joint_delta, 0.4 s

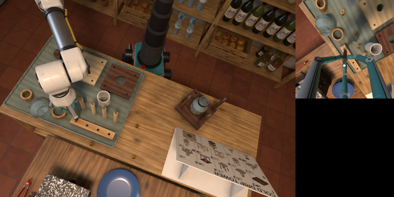R joints 78 49 -84 74 83 -85 -72, 658 -420 180, 0 0 -100, -11 99 0, 14, tips 0 -13 200, 12 7 199, -12 7 199. Torso joints 455. Base. Camera 952 -238 1037, -39 14 -91, 1 99 15

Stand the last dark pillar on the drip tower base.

R515504508506505478500486t500504499i493496498m506496498 B500500500
